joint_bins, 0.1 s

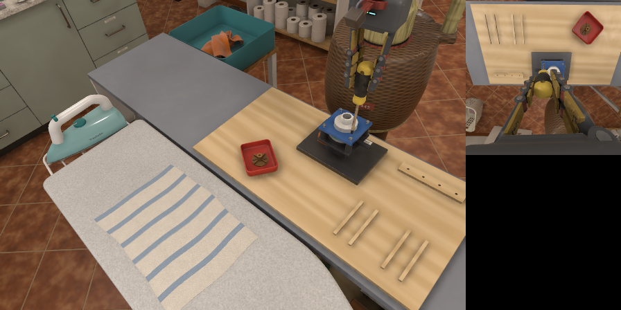R joints 1 5 19 88 0 68 -163, 580 -3 307, -1 0 -100, -31 -95 0, 31. Torso joints 243. Camera 1192 33 747, -56 -35 -75, -41 90 -12

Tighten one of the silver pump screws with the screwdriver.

128 128 128 128 128 127 128 42 128
